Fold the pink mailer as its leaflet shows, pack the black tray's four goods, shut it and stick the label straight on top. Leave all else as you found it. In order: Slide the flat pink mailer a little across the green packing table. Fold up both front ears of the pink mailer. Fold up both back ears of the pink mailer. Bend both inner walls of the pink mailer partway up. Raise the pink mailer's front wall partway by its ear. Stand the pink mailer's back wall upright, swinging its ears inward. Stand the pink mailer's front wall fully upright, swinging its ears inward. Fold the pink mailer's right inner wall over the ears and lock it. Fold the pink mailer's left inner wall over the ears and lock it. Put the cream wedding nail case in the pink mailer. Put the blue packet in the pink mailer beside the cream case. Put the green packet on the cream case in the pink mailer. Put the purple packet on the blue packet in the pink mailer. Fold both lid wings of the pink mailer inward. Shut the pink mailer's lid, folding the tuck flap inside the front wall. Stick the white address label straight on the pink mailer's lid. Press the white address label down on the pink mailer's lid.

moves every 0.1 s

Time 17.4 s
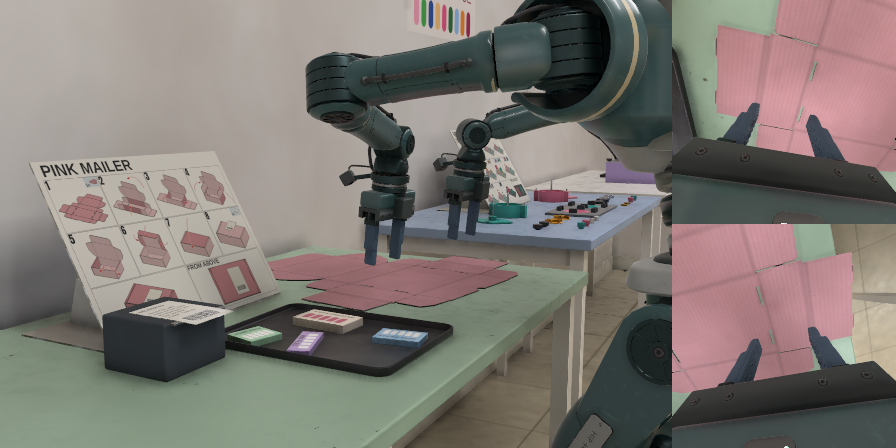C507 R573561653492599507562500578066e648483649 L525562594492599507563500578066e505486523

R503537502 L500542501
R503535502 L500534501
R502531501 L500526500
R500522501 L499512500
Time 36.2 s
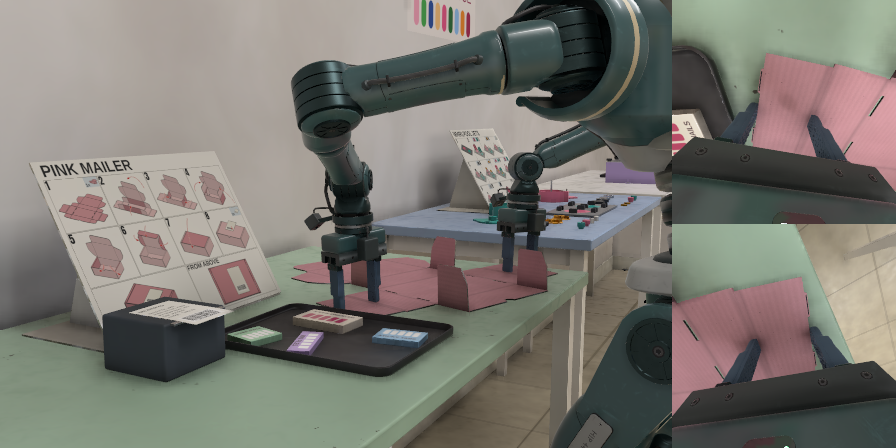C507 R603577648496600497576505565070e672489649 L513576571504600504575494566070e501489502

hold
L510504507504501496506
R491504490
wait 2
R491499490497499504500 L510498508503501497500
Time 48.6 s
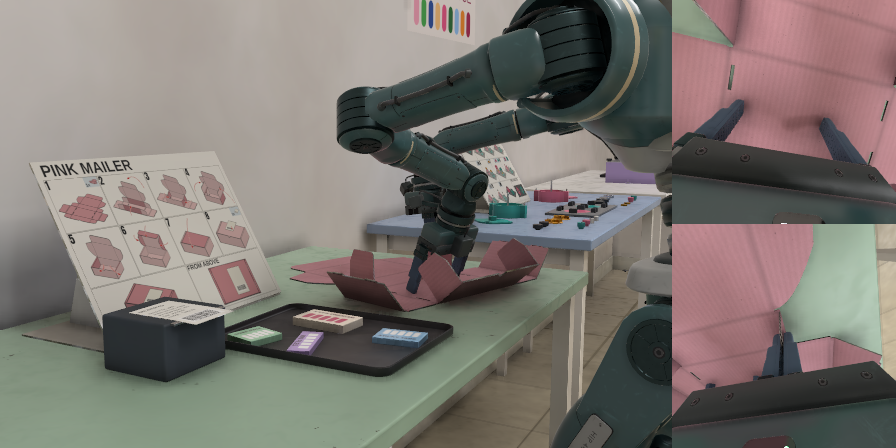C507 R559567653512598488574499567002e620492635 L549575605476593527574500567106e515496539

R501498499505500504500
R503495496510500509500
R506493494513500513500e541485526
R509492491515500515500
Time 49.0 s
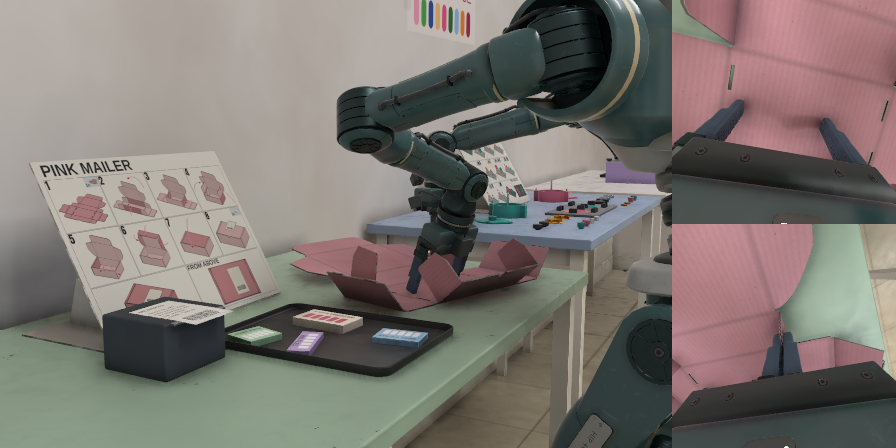C507 R561565651498600503574499567002e631489642 L549575605476593527574500567106e515496539

R511493489517500516500
R513494487518500517500
R513496485517499516500
R513500484515499515500
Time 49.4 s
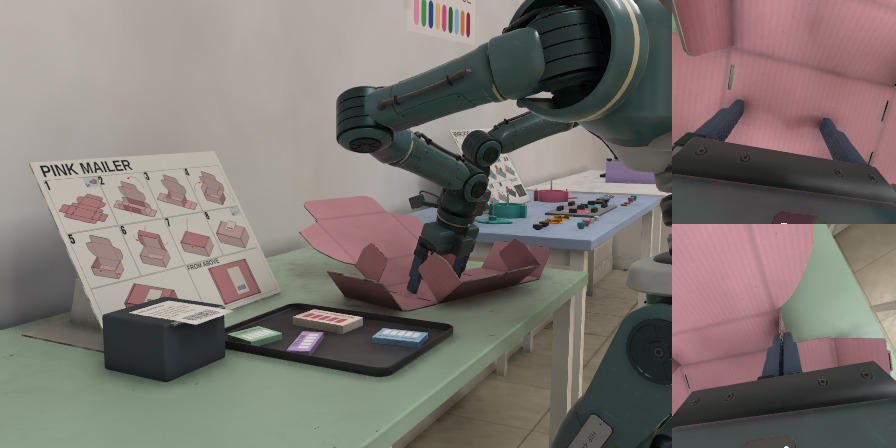C507 R566562647474591531575499566002e646485648 L550575605477594527576500565106e515496539

R514503482511499511500
R515508479504499505500
R516514478e507507500
R516519479e503507499
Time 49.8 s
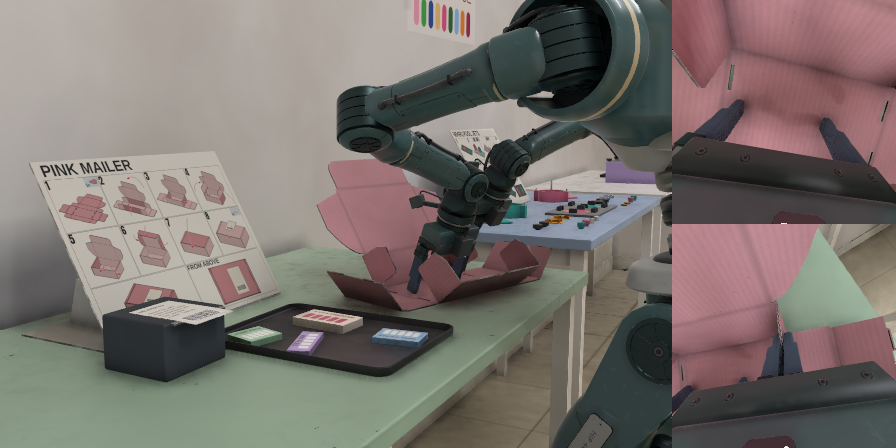C507 R571563640465585540575500566003e652488649 L550575605477593527576500565106e515496539

R514523481
R512526483
R509525488
R503520494
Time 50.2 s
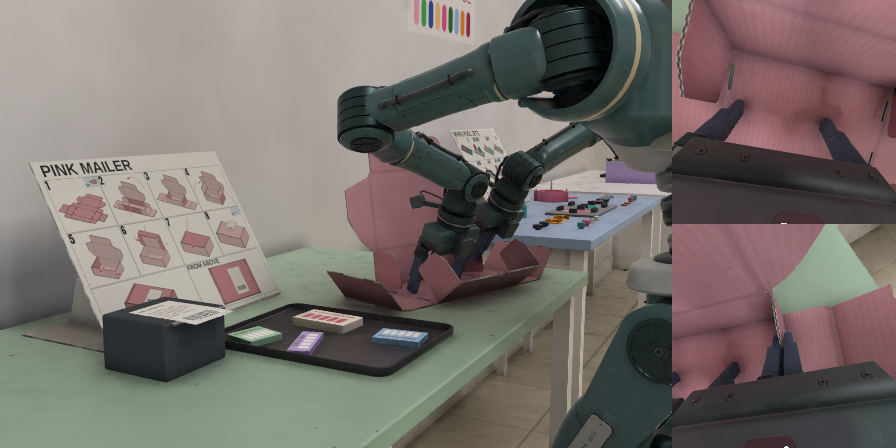C507 R576569635466585539575499567003e653491648 L550575605476593527576500565106e515496539

L498509497
R497510501 L498498497
R497509502498499499500 L498483496498501498500
L497463496498506498500
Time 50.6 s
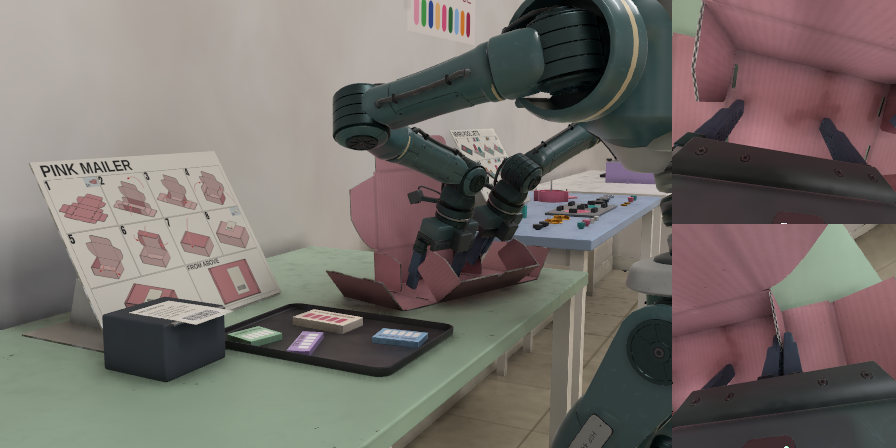C507 R575570635466586538574500567002e653492648 L549570603478594526577500564106e514495538

L497453493497512498500e486467489
L497460488495519498500
L496471486493523498500
L496479485492525497500
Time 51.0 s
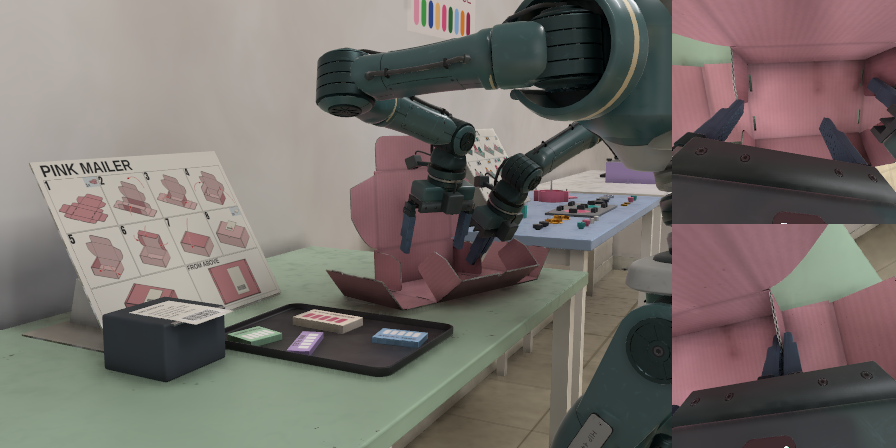C507 R575570635466586538574500567002e653492648 L548556599486596524590502545106e508482532

L496483486493525497504
L495487487493526497500
L494491489493526497500
L494494490492526497500
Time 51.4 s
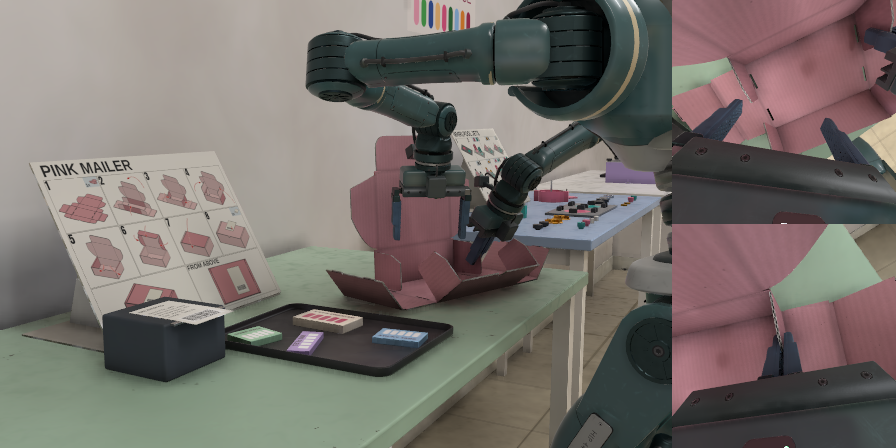C507 R575570635466586538574500567002e653492648 L546549593500599516600500505110e505477525

L495496491492526497500
L494498491493525497500e498494496
L494499492493525497500
L493499492493526497500
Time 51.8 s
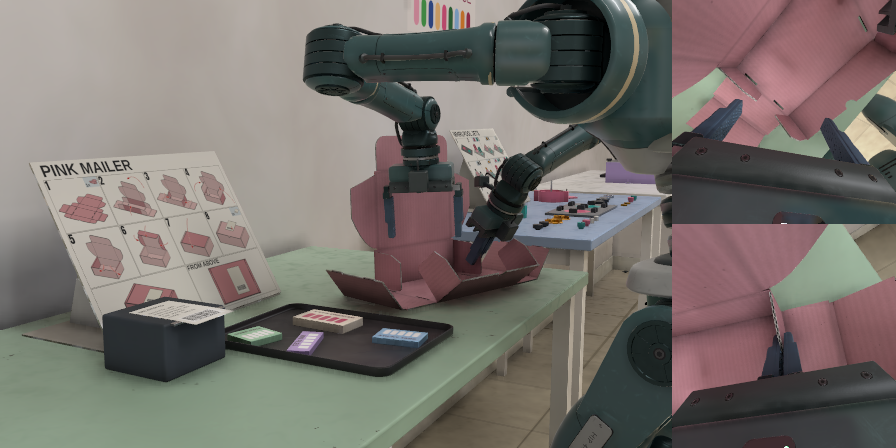C507 R575570635465586538574500567002e653492648 L544548589508600504595494469110e504475524

L493499493493526497500
L493500492493526497500
L494501493494522498500
L496501497497512499500
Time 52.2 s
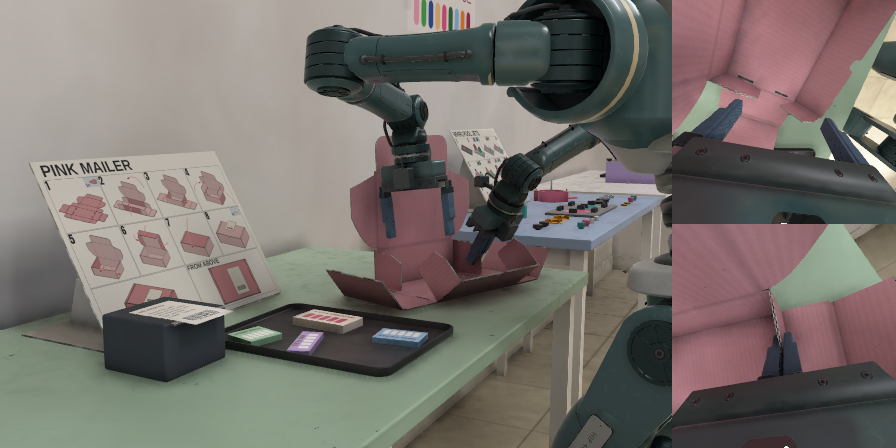C507 R575570635465586538574500567002e653492648 L541547586511599492579487440110e504475524

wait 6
L499501501
hold
hold
hold
L501516499499501500500
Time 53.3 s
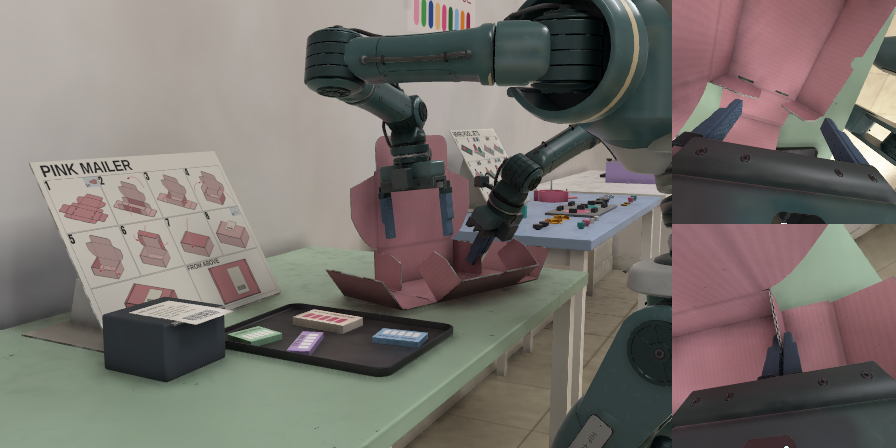C507 R575570635465586538574500567002e653492648 L541548586511599492579487440110e504475525

L503530498e502512504
L502530498500501500500e502510504
L501518500e501507501
L500513500e501507501
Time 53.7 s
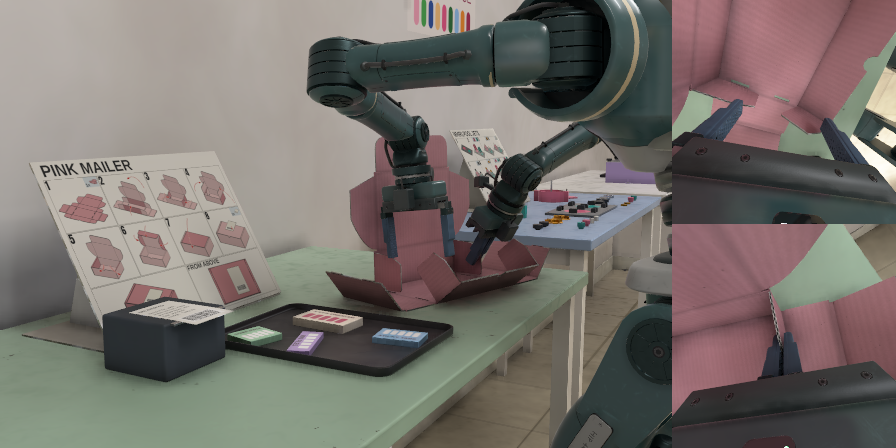C507 R575570635466586538574500567002e653492648 L542557586510599493578487439109e505479526

L500513500
L499513500
hold
hold
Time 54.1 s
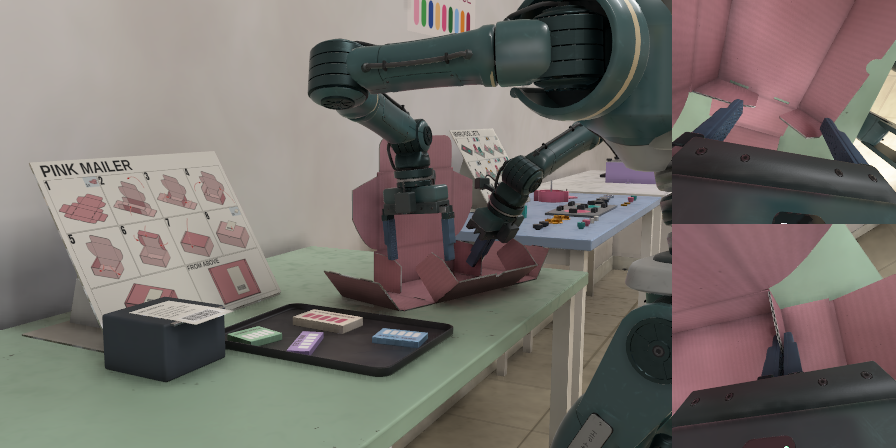C507 R575571635466586538574500567003e653492648 L542558586509599494578490439109e505480526

hold
R499503501498500499528
hold
R499502501
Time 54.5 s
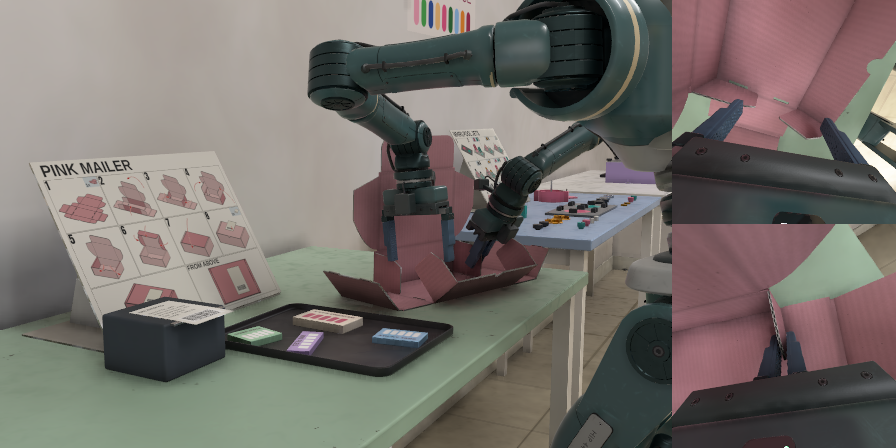C507 R575571635466586538574500567009e653493648 L542559586509599494578490439109e505480526

hold
hold
hold
R499498501
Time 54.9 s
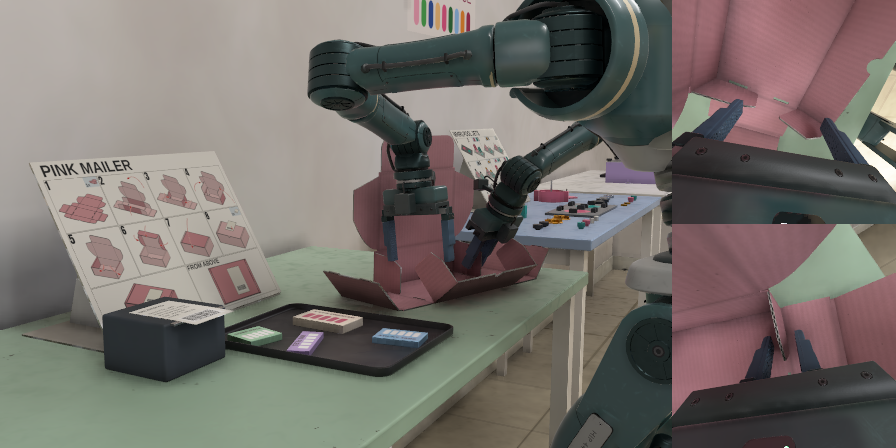C507 R575571635466587537574500567030e653492648 L542559586509599494578490439109e505480526

R500487501
R501473499499500499504
R508462492495500495500e506474506
R516457483490500490500
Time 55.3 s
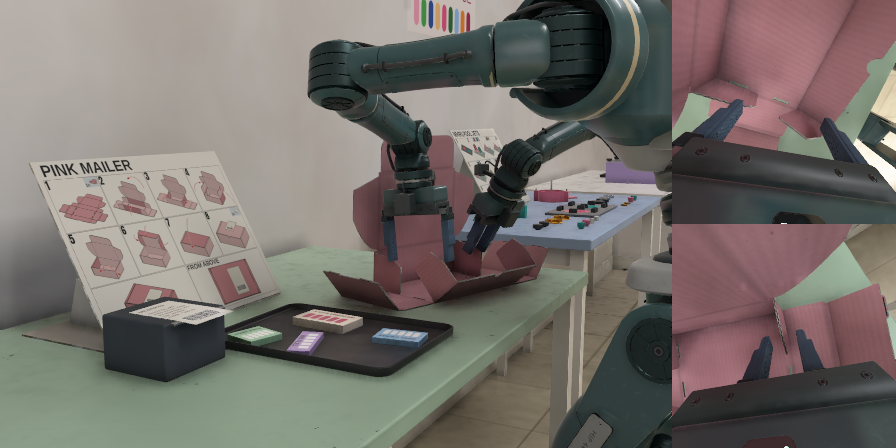C507 R577561634468588534574500567034e655487649 L542559586509599494578490439109e505480526

R524463475485500485500
R528473471482500482500
R526481472482500483500
R521485477485500486500
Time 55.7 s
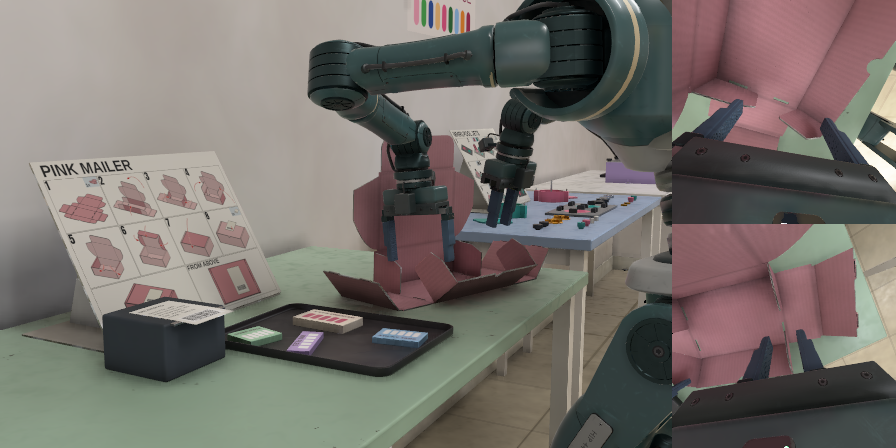C507 R586548622488598513575500567034e657478651 L542559586509599494578490439109e505480526

R512492487491500491500
R504497496
R500501500
hold
hold
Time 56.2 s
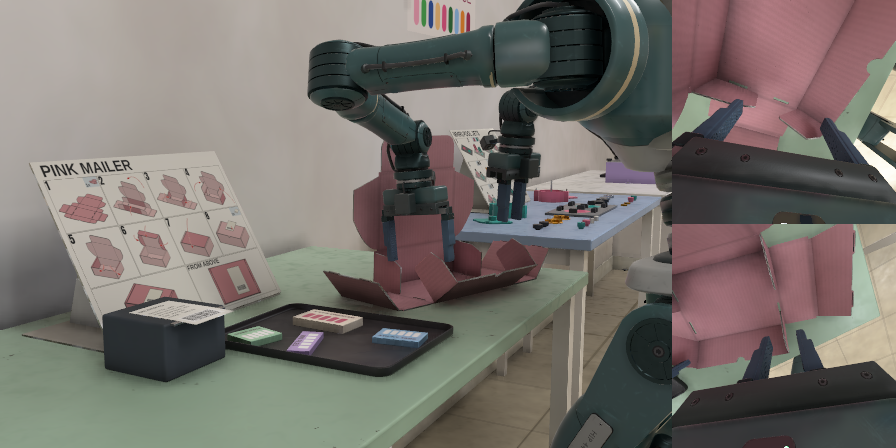C507 R590546619496600505575500567034e657477651 L542559586509599494578490439109e505480526

R498513500500501500500e495502499
R496525499500502500490
R496534499
R497536499
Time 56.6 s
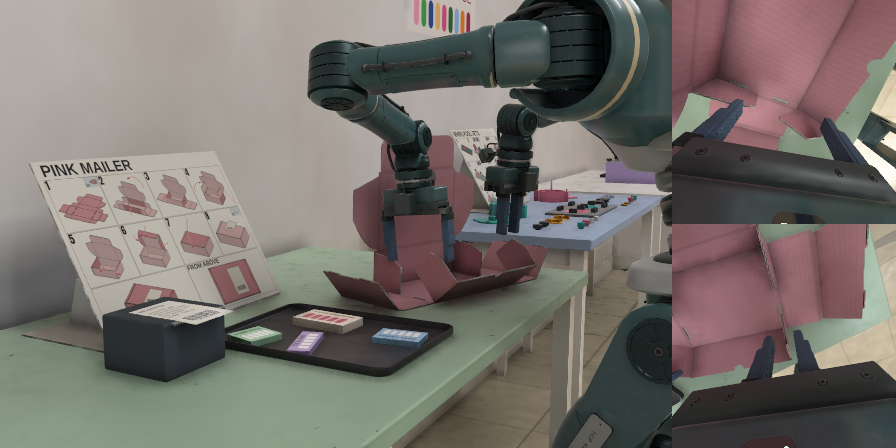C507 R589552618496600505576500565028e655480650 L542559586509599494578490439109e505480526

R498531500
R499524500
R499513501
hold
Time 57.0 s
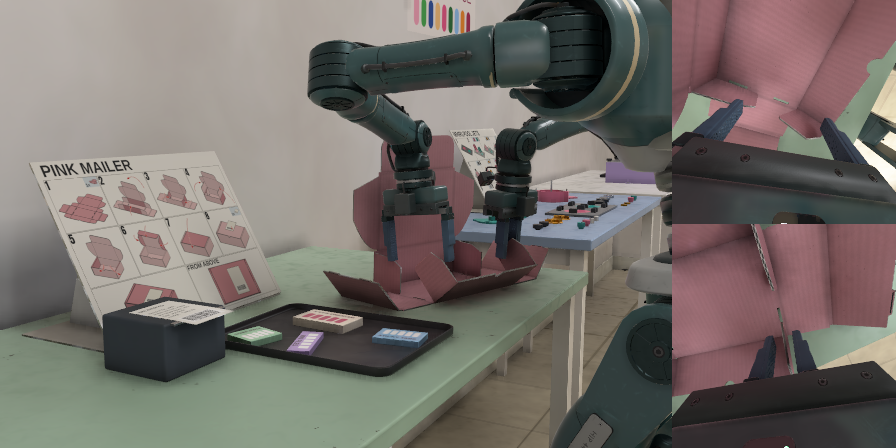C507 R589564618496600505576500565024e653486649 L542559586509599494578490439109e505480526

hold
R499500501500501500476
hold
hold
